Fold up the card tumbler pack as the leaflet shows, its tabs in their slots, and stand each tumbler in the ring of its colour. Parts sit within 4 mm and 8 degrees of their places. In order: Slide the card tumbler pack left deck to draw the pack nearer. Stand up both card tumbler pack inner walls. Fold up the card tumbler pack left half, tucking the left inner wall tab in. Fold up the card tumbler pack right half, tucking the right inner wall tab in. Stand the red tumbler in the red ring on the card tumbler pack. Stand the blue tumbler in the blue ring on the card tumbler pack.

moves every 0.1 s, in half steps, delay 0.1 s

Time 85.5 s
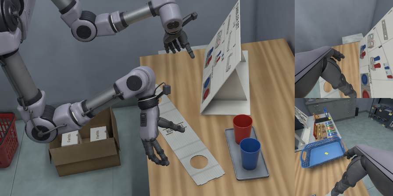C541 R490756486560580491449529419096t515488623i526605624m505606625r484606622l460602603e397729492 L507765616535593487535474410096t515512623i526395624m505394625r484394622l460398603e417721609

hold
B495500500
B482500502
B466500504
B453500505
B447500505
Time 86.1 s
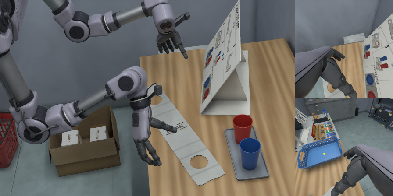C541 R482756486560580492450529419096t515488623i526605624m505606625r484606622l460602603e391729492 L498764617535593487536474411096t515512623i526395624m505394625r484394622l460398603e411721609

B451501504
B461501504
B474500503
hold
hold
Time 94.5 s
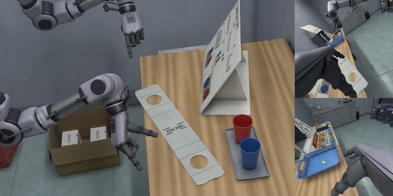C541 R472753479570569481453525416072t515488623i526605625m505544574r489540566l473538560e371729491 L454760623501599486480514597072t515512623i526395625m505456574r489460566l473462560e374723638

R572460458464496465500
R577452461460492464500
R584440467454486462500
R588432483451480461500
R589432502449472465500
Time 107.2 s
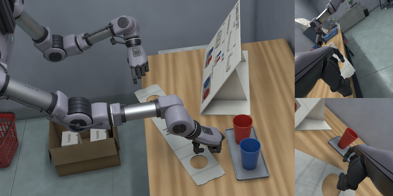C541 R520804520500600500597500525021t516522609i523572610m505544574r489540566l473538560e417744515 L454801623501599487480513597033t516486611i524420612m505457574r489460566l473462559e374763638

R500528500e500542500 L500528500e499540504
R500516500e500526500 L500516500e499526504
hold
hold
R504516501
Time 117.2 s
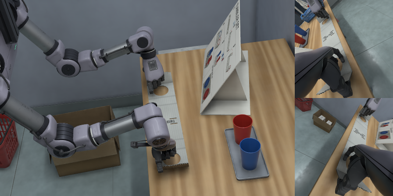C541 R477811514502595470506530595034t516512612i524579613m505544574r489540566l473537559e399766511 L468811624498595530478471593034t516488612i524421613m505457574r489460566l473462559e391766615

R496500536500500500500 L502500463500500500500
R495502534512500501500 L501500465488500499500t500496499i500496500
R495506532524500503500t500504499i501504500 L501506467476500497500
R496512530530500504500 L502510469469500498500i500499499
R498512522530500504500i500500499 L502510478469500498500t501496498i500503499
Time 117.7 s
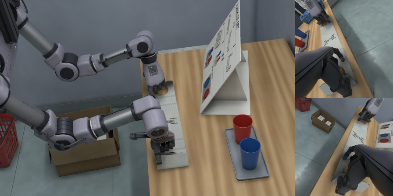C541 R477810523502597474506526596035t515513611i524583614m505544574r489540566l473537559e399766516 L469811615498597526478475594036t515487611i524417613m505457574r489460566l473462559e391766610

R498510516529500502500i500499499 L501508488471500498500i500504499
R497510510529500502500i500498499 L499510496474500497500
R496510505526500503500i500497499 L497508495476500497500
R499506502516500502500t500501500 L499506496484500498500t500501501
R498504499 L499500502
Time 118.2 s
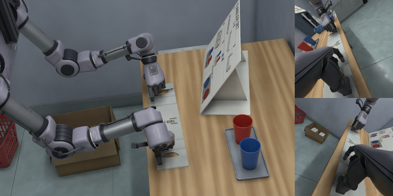C541 R476812527500600498505502600032t516515610i524581612m505544574r489540566l473537559e399767508 L469813611500600501478499598031t516484609i524420612m505457574r489460566l473462559e390767618

R498488491494500498500t499500501 L497486512508500502500t499501502
R500472477486502498500 L495470526516498502500
R508468450492512500500t500499501 L500466552508488500500t499502502
R513476431504520501500t500499501 L502476569496480499500
R508488448508516500500t500499501 L500488552492484498500t500501500
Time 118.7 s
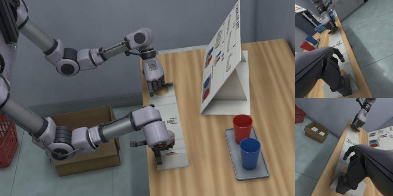C541 R477808522500600495509505599032t515515611i524580612m505544574r489540566l473537559e399767505 L469808616500600505475495597032t515486611i524420612m505457574r489460566l473462559e389767620

R503494482t500499500 L499496518
R501500498500502500500 L499500502500498500500
hold
hold
hold
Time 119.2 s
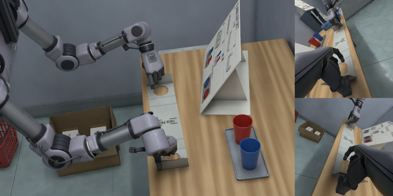C541 R478806516500600498516502599033t515514611i524580612m505544574r489540566l473537559e398767498 L469806623500600502468498595033t515487611i524420612m505457574r489460566l473462559e387767627

hold
hold
R498504508492496500500 L499504496508504502500
R496508513486492498500 L499510489514508502500
R497510520482490499500 L499510483518510503500
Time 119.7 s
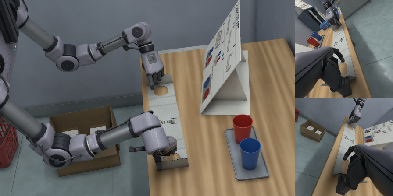C541 R478807516500600494514505599033t515514611i524580612m505544574r489540566l473537559e398767499 L469807622500600505470495595033t515487611i524420612m505457574r489460566l473462559e388767626

R497510520480490499500 L497512481522510504500
R496514528473490499500 L499514473528508506500
R495516534471490500500 L499518466530508504500
R494516536494494500500t501500500 L501516465506506502500
R495514532520498501500 L501514467480502499500
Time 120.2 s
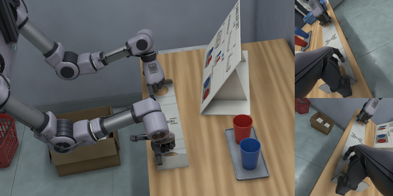C541 R477810522502597475506525597034t515513611i524580612m505544574r489540566l473537559e399766514 L469810616498597525478475594034t515488611i524420612m505457574r489460566l473462559e391766612

R496512522531500502500 L502510478469500498500t501498499
R499510512531500502500t501501500 L499510487469500498500
R500508506529500502500t500502500 L500508494472500496500
R499508504526500503500 L499508498474500497500
R497508503518500503500 L499508498
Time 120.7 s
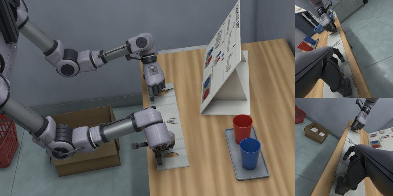C541 R476812527500600499505501600034t516513611i524580612m505544574r489540566l473537559e399767508 L469812611500600501478499598033t516486610i524420612m505457574r489460566l473462559e390767617

R497506503506500502500 L498504499
R497492495490500499500 L496490507508500500500t499500501
R499474481482502497500 L494472523518498501500
R508466450490512497500 L498468551510488501500t499500501
R513474431502520499500 L500474566498480501500t499500501
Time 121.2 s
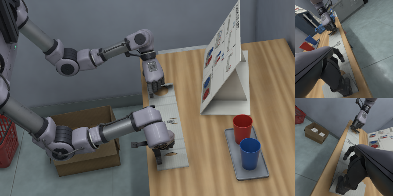C541 R476808524501600496507504600032t515514611i524580612m505544574r489540566l473537559e399767507 L469808615500600504477496597033t516486611i524420612m505457574r489460566l473462559e389767619

R508488450506516502500 L499488549494484500500
R503496482504506501500t500499500 L499496518t500501500
hold
hold
hold
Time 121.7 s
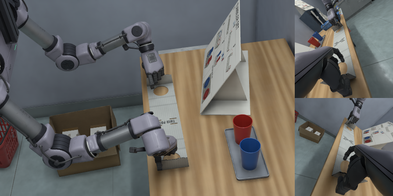C541 R478806516500600499516501599033t515514611i524580612m505544574r489540566l473537559e398767498 L469806623500600501468498595033t515487611i524420612m505457574r489460566l473462559e387767627

hold
hold
R536492498502516501500 L503474505498498499500
R574486496504532501500 L508452500496496499500
R600486499504538499500 L523452469496498499500
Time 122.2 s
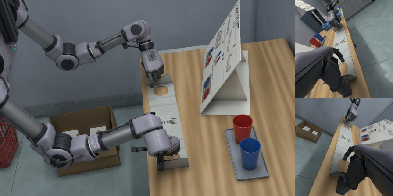C541 R483805516500600499523501597033t515513611i524580612m505544574r489540566l473537559e400766498 L469803623500600501467499594033t515487611i524420612m505457574r489460566l473462559e388767628

R605494502506538500500 L532474428496502499500
R592508499506532500500 L536512408496508499500
R567520498508526500500 L535548412498512499500
R534536503508516500500 L532564424500514500500
R508542502507506498500 L528564435500514500500
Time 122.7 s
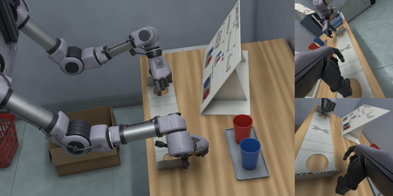C541 R505807516498600506550495587033t515513611i524580612m505544574r489540566l473537559e416754500 L477804605500600498472502596033t515487611i524420612m505457574r489460566l473462559e395763616

R498530501 L521554456
L510540480
R499502502500500500500 L504522495
hold
R499500498 L496512499500500500500
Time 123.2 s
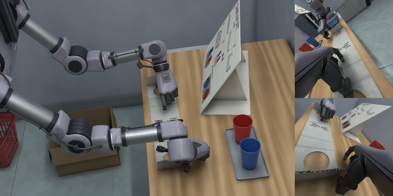C541 R505812517499600509550493586033t515513611i524580612m505544574r489540566l473537559e417753499 L482814597500600498477502597033t517487610i524420612m505457574r489460566l473462559e401759610

Li500500501
Lt497500502
R495504503502500501500
R492508508504500501500
R492506514 L496512499t496500502
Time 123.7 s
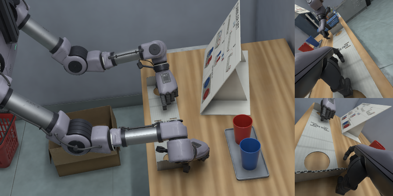C541 R504813517499600509550492586033t515513611i524580612m505544574r489540566l473537559e417753499 L482813597500600499477501597033t517487610i524421612m505457574r489460566l473462559e401759609

R496498515 Li500499501
R496488513502500499500
R496480513504500499500
R497472512506500502500 Lt496499502
R499468512506500502500t503502499 Lt495499502
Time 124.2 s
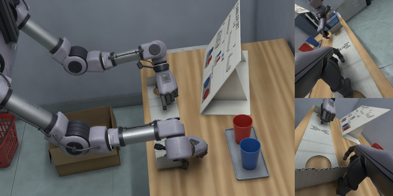C541 R503810520500599512550490586035t513512612i524580612m505544574r489540566l473537559e415755500 L482813597500600499477501597033t517487610i524422612m505457574r489460566l473462559e401759609

R498466514508500500500
R498464516510500501500t504503499 Li500498502
R497464518514500502500 Li500497502
R497464520516500502500t505504499 Lt496498503
R496464522518500503500
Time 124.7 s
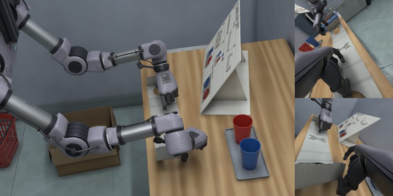C541 R503800522499598519550484585035t513512611i524580612m505544574r489540566l473537559e414755499 L482813597500600499477501597033t515487611i524422612m505457574r489460566l473462559e401759609

R495466526520500503500 Li500496501
R495468534522500504500t505504499 Lt497499502
R493470540522502502500
R493474548520502501500 Li500497500
R491484554516500502500
